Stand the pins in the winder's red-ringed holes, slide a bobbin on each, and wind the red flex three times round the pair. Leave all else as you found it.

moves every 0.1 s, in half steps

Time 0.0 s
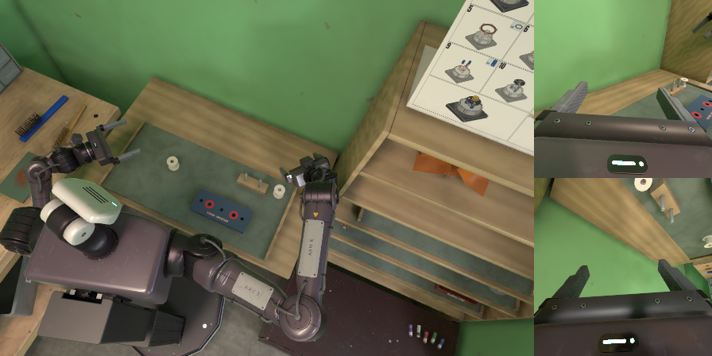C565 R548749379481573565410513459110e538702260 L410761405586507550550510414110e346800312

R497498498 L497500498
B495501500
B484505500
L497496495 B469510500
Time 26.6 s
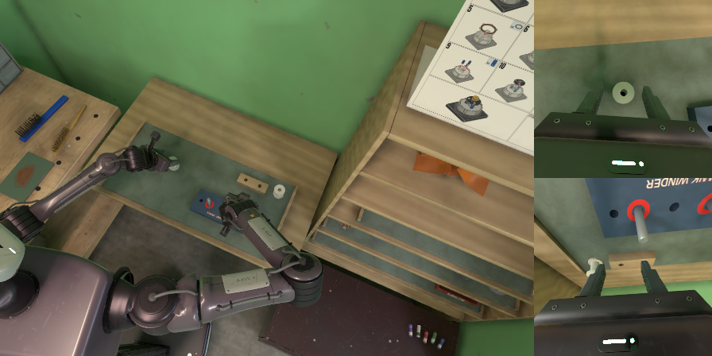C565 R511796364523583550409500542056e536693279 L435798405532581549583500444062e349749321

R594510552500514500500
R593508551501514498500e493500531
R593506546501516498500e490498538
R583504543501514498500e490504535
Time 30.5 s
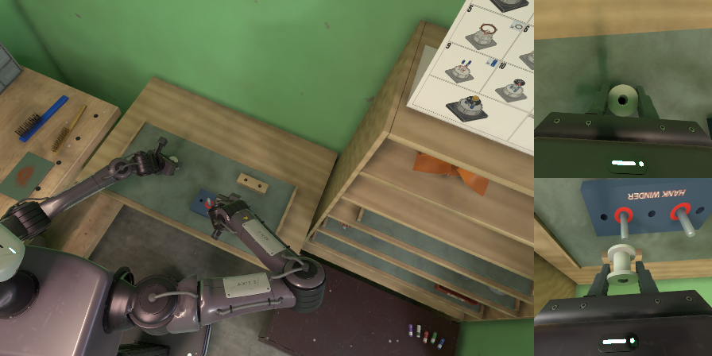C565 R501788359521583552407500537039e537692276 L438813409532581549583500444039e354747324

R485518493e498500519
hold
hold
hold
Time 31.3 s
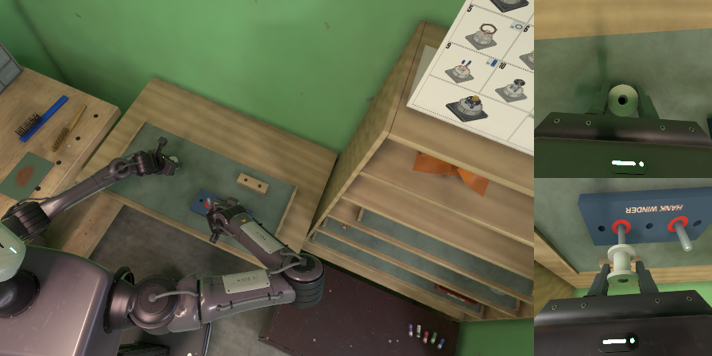C565 R499793357520583552407500536039e536693278 L438813409532581549583500444039e354748324

R497516498
R498520499
R498528499
R497536498
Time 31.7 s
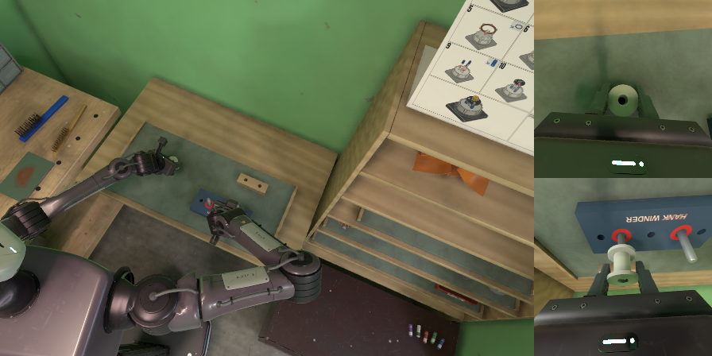C565 R498798357520583552407500536039e536694280 L438813409532581549583500444039e354748324

R498536499
R497532498
R498524499
R498518499500500500523
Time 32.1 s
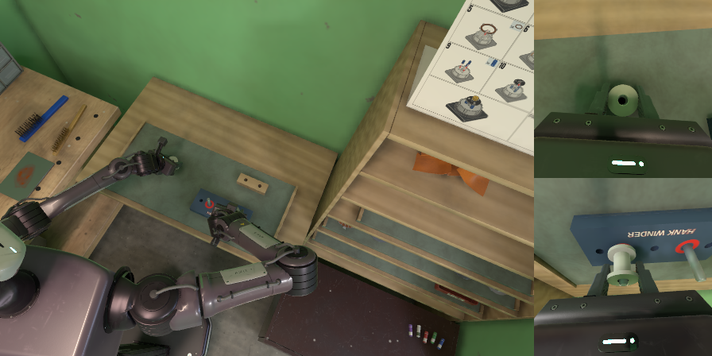C565 R498806357520583552407500536039e534697284 L438813409532581549583500444039e354748324

R498510499
hold
hold
hold
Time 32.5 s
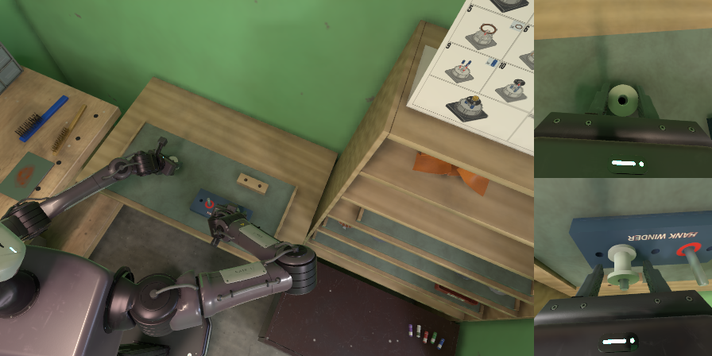C565 R498807357520583552407500536062e534698285 L438813409532581549583500444039e354748324

hold
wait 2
R497476498 L501480493
R498450499500500500478 L504456488
R500430497502502501500 L511428483e498502496
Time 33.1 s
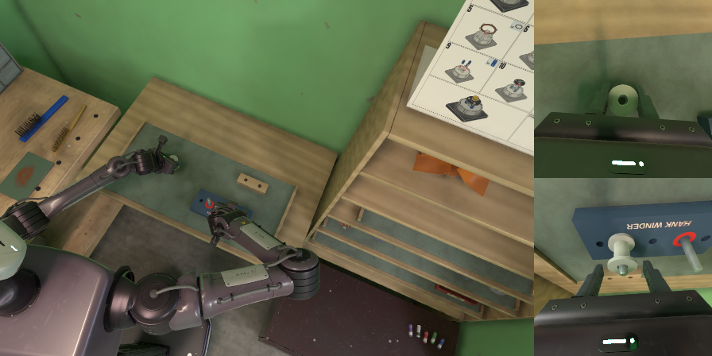C565 R499800358520583552407500536062e535696282 L439807407532581549583500444039e353748324

R502424494502506504500 L515418478e504502495
R509430495505514509500 L525418469500504500500e511502496
R515442494509522515500 L536428457500508500500e518502494
R519452495512526517500 L551450443500514500500e525504492
